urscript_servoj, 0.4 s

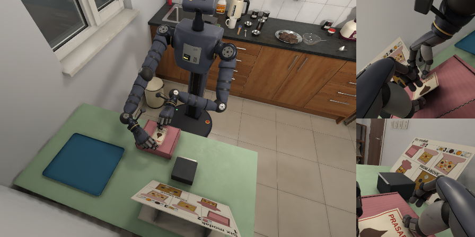R joints 70 -3 -52 12 124 -58 -66, 714 57 94, -7 63 -77, 58 66 48, 25, tips 21 28 124, 23 68 125, 6 69 125, -10 40 66, -22 39 60. L joints 38 15 -62 105 -29 -83 70, 596 33 103, 60 8 -80, -79 -11 -61, 18, tips 15 -29 124, 24 -62 125, 6 -62 125, -10 -41 61, -22 -39 56. Torso joints 722. Base. Camera 1063 365 970, -53 -25 -81, -45 89 2
servoj([1.2276, -0.0475, -0.9137, 0.2134, 2.1609, -1.0064, -1.1535]) # right
rq_move(188) # right
set_thumb([0.021, 0.028, 0.124]) # right
set_index([0.023, 0.068, 0.125]) # right
set_middle([0.006, 0.069, 0.125]) # right
set_ring([-0.010, 0.040, 0.066]) # right
set_little([-0.022, 0.039, 0.060]) # right
servoj([0.6684, 0.2643, -1.0836, 1.8368, -0.4991, -1.4545, 1.2133]) # left
rq_move(208) # left
set_thumb([0.015, -0.029, 0.124]) # left
set_index([0.024, -0.062, 0.125]) # left
set_middle([0.006, -0.062, 0.125]) # left
set_ring([-0.010, -0.041, 0.061]) # left
set_little([-0.022, -0.039, 0.056]) # left
set_torso([0.722])
set_base([0.000, 0.000, 0.0000])

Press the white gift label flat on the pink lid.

servoj([1.2174, -0.0455, -0.9190, 0.2158, 2.1593, -0.9965, -1.1592]) # right
rq_move(145) # right
set_thumb([0.002, 0.012, 0.124]) # right
set_index([0.023, 0.068, 0.126]) # right
set_ring([-0.010, 0.041, 0.066]) # right
set_little([-0.021, 0.039, 0.060]) # right
servoj([0.6632, 0.2563, -1.0790, 1.8750, -0.4772, -1.4947, 1.1816]) # left
rq_move(209) # left
set_thumb([0.015, -0.031, 0.124]) # left
set_index([0.024, -0.063, 0.125]) # left
set_ring([-0.010, -0.041, 0.065]) # left
set_little([-0.021, -0.039, 0.059]) # left
set_base([0.000, 0.000, 0.0002])
